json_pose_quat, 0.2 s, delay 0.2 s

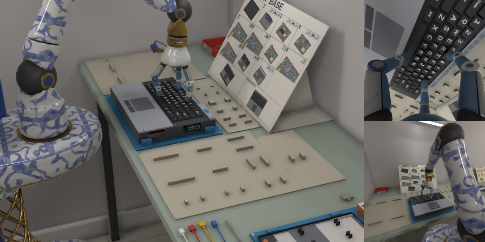R 457 -11 58, -12 -1 -99, 99 -1 -12, 89, tips 0 -43 146, 47 33 149, -49 30 149. Base. Camera -69 -1615 832, 29 84 -46, 94 -34 -3
{"arm": {"position": [0.457, -0.011, 0.058], "rotation": [0.039, -0.709, -0.703, 0.043], "gripper": 0.089, "thumb": [0.000, -0.043, 0.146], "index": [0.047, 0.033, 0.149], "middle": [-0.049, 0.030, 0.149]}, "base": [0.000, 0.000, 0.000]}

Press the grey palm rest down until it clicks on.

{"arm": {"position": [0.371, -0.010, 0.060], "rotation": [0.006, -0.707, -0.707, 0.014], "gripper": 0.071, "thumb": [0.000, -0.043, 0.145], "index": [0.038, 0.022, 0.146], "middle": [-0.038, 0.022, 0.145]}}
